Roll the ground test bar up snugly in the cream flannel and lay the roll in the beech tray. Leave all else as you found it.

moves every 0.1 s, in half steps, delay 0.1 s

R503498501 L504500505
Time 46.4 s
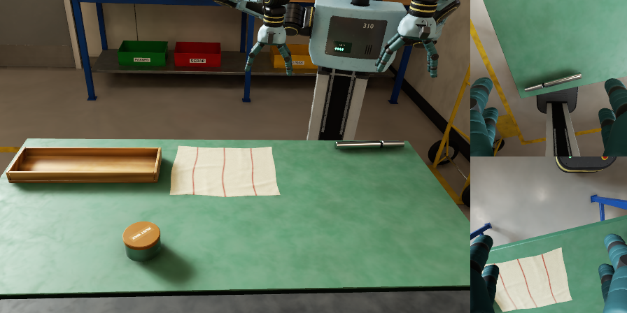C535 R529626549500600500599500483112t519434631i519566631m481566631r481434631e493585615 L613602497500600500402500517112t519566631i519434631m481434631r481566631e650575559

B501498501
B503493502
B505485504
B508478506
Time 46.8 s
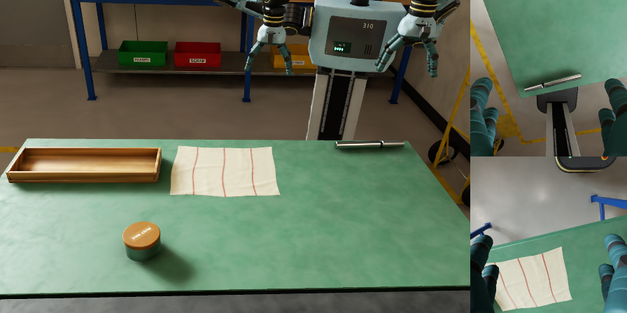C535 R528626548500600500599500483112t519434631i519566631m481566631r481434631e492585614 L613602497500600500401500517112t519566631i519434631m481434631r481566631e649574559

R494502502 B511470508
B514464510
B516457512
L499500503 B518452513
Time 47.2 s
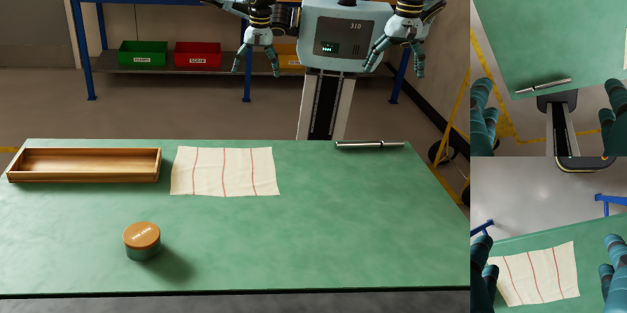C535 R517626543500600500599500486112t519434631i519566631m481566631r481434631e481585609 L602602494500600500401500514112t519566631i519434631m481434631r481566631e638575557

B520447515
B522443516
B524439517
B525436517
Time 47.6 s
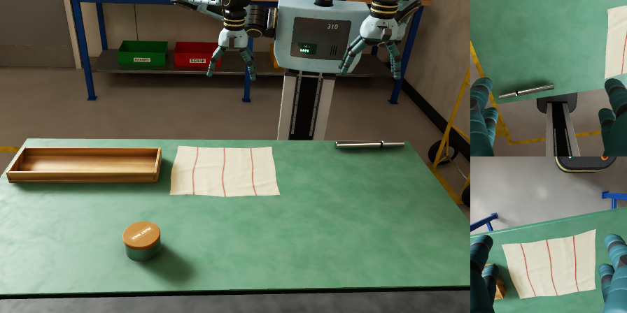C535 R497626535500600500600500490112t519434631i519566631m481566631r481434631e460585599 L585602489500600500401500510112t519566631i519434631m481434631r481566631e619575554

B525434518
B525433519
B526433519
B526434518
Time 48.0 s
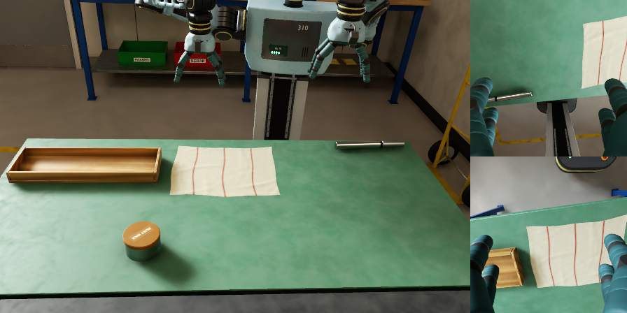C535 R474626523500600500600500495112t519434631i519566631m481566631r481434631e434585586 L564602482500600500400500505112t519566631i519434631m481434631r481566631e596575548

B525435518
B524438517
B523441517
B521445515
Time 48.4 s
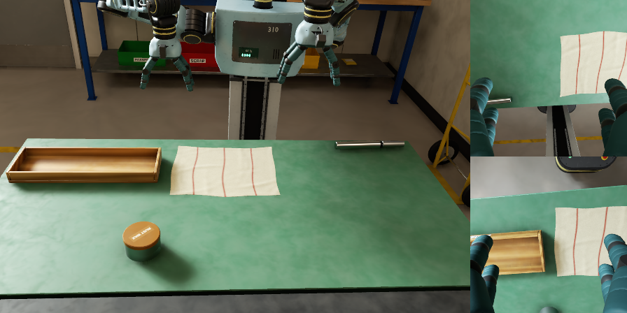C535 R452626510500600500600500500112t519434631i519566631m481566631r481434631e409585570 L544602474500600500400500500112t519566631i519434631m481434631r481566631e572575542

B519449514
B517455512
B515461511
B512468509
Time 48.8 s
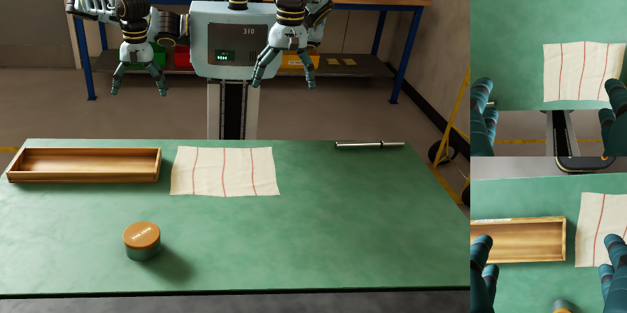C535 R436626499500600500600500504112t519434631i519566631m481566631r481434631e389585558 L529602467500600500400500496112t519566631i519434631m481434631r481566631e554575536

B509475507
B507482505
B504490503
hold
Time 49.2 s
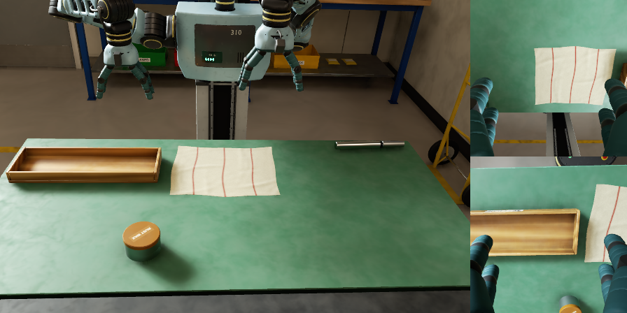C535 R429626494500600500600500506112t519434631i519566631m481566631r481434631e380585550 L523602463500600500400500494112t519566631i519434631m481434631r481566631e545574532

hold
hold
hold
hold
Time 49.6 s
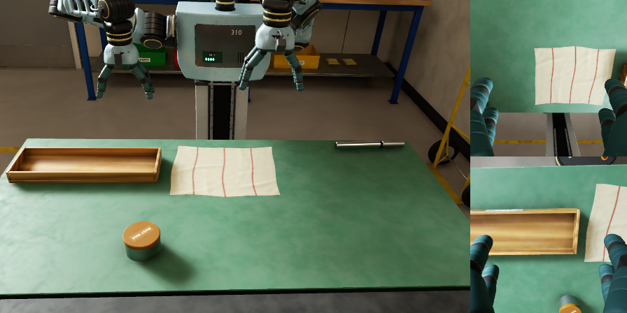C535 R430626494500600500600500506112t519434631i519566631m481566631r481434631e379585550 L523602464500600500400500494112t519566631i519434631m481434631r481566631e544575532

hold
hold
hold
R510502498500494500500t500503500i500497500m500497500r500503500 L518510514500492500500t500497500i500504500m500504500r500496500
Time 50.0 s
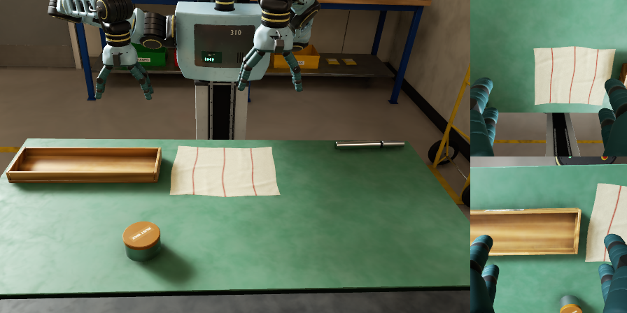C535 R429626494500600500600500506112t519434631i519566631m481566631r481434631e379585550 L523602463500600500400500494112t519566631i519434631m481434631r481566631e544575532

R516510492500484500500t500512500i500488500m500488500r500512500 L535522525500484500500t500488500i500512500m500512500r500488500e581464523
R525518482500474500500 L559536542500472500500t500488500i500512500m500512500r500488500
R536522476500464500500t500511500i500489500m500489500r500511500 L578548554498464501500t500489500i500511500m500511500r500489500
R543526471498458501500t500511499i500490499m500490499r500510499 L589556565499456503500t500489500i500511500m500511500r500489500e641478550
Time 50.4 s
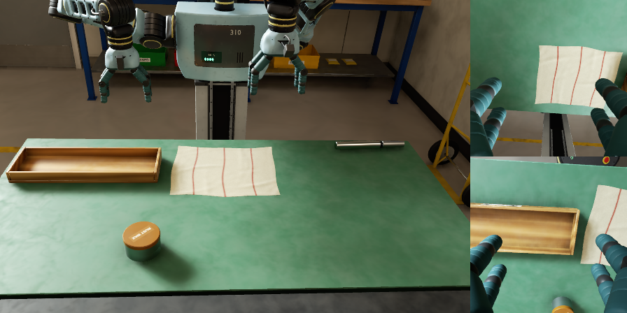C535 R431628492500600500599500516094t519445631i519555632m481555632r481444632e380585548 L528606467501600500401501484094t519555631i519445631m481445631r481556631e554570535

R544530470498456501500t500511500i500489500m500489500r500511500 L594562569501454502500t500489500i500511500m500511500r500489500e640502548
R544532469498454501500t500511500i500489500m500489500r500511500 L593564572503452501500t500489500i500511500m500511500r500489500e632518549
R543532467500454500500t500511500i500488500m500488500r500512500 L594564569502452499500t500489500i500511500m500511500r500489500e621528548
R543530467499454498500t500505500i500490500m500490500r500510500 L594564569502452499500t500497500i500504500m500504500r500496500e615542551
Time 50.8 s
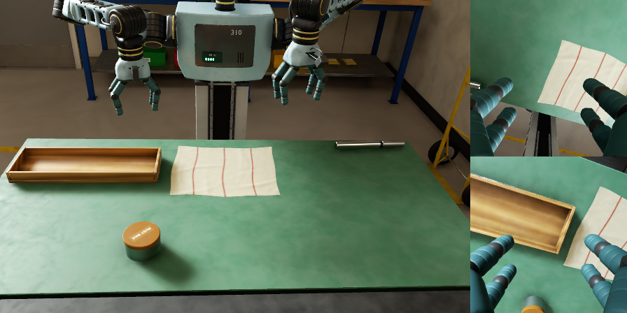C535 R438633486499600500592500540070t519458631i519544631m481544631r481456631e385584542 L544616477500600499409500459069t519542631i519456631m481456631r481544631e578567544

R543530467499454498500t500505500i500496500m500496500r500504500 L596564568502452499500t500486498i500522497m500522497r500478497e608550553
R544530469497454499500t500501500 L596564568502452499500t500497500i500504500m500504500r500496500e602560556
R544530469498452501500t500508499i500491499m500491499r500509499 L598564568502452499500t500487498i500518497m500518497r500482497e593564559
R544530469498452501500t500501500i500499500m500499500r500501500 L596564568502452499500t500504500i500495500m500495500r500505500e585572560
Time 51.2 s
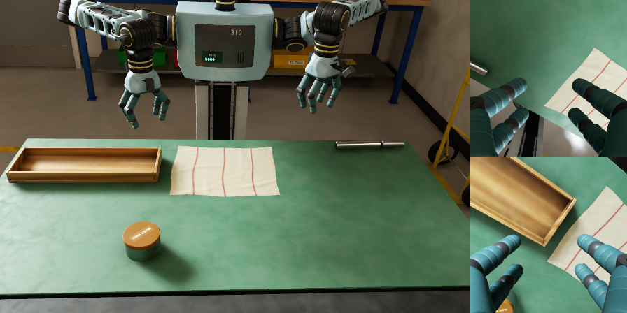C535 R446638481500600500578500563058t519464631i519537631m481537631r481463631e391585536 L559626488499600499424499435047t519532631i519469631m481469631r481531631e596574554

R543532467500454500500t500506500i500490499m500490499r500510499 L596564568502452499500t500504500e579578567
R543532467499454498500t500497500i500502500m500502500r500498500 L596564568502452499500
R541532467499454498500 L596564568502452499500
R541532467497454499500 L598564568504450499500e550588577
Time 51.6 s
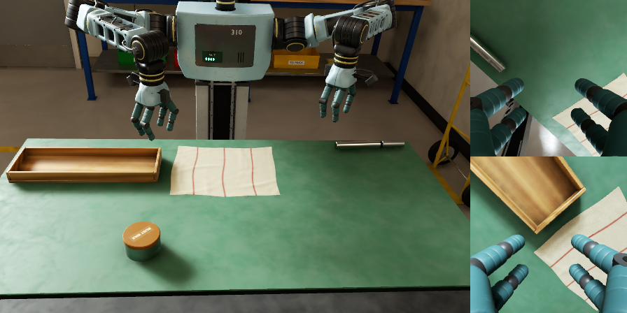C535 R453644475500600501558499581049t519467631i519532631m481532631r481468631e398586529 L575637499499600499444499417053t519535631i519466631m481466631r481534631e611587565

R541532467497454499500 L596564568504450499500
R541530467497454499500 L596566568504450499500
R541530467498452501500e551516470 L596566568503452497500
R541530467498454501500e553516471 L596564568501452497500
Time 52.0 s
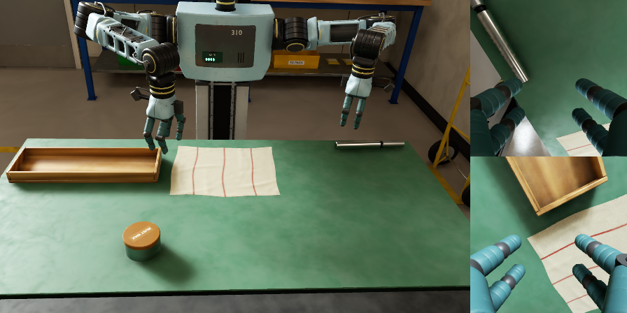C535 R460649469500600500535500594055t519464631i519535631m481535631r481465631e405589524 L591648510499600499470499405054t519535631i519465631m481465631r481535631e618602579

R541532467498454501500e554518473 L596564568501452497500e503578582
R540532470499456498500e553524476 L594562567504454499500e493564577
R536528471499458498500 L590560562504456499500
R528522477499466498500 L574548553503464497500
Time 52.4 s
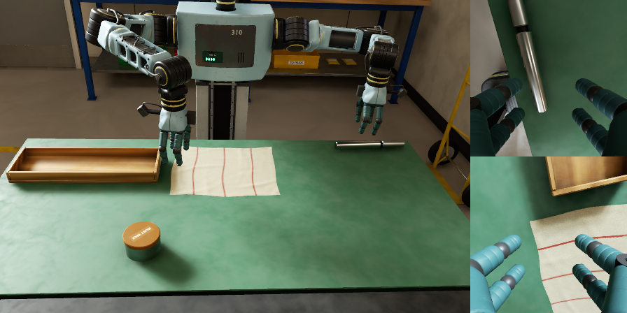C535 R467654464500600501509499600055t519464631i519535631m481535631r481465631e413592519 L606658520499600499496499400054t519535631i519465631m481465631r481535631e620616594

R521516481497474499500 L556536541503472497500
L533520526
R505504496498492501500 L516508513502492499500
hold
